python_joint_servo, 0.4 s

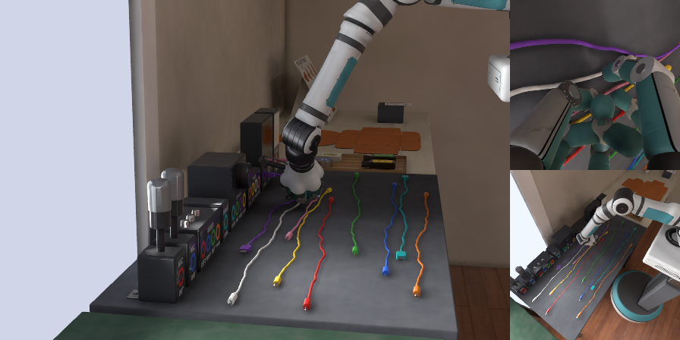R joints -23 73 79 131 -54 37, 611 64 16, 7 -63 -77, -92 -34 20, 21, tips 0 12 126, 25 -8 146, 16 22 146, 14 -10 105, 21 8 82. Torso joints 813. Base. Camera 359 1984 519, 19 -96 -21, -98 -19 0
arm.servo_j([-0.393, 1.266, 1.377, 2.283, -0.934, 0.652])
arm.gripper.move(0.021)
arm.move_thumb(0.000, 0.012, 0.126)
arm.move_index(0.025, -0.008, 0.146)
arm.move_middle(0.016, 0.022, 0.146)
arm.move_ring(0.014, -0.010, 0.105)
arm.move_little(0.021, 0.008, 0.082)
torso.move(0.813)
base.move(0.000, 0.000, 0.000)

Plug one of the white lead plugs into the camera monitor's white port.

arm.servo_j([-0.392, 1.232, 1.379, 2.289, -1.041, 0.674])
arm.gripper.move(0.035)
arm.move_thumb(0.000, 0.028, 0.102)
arm.move_ring(0.012, -0.017, 0.094)
arm.move_little(0.020, 0.006, 0.094)
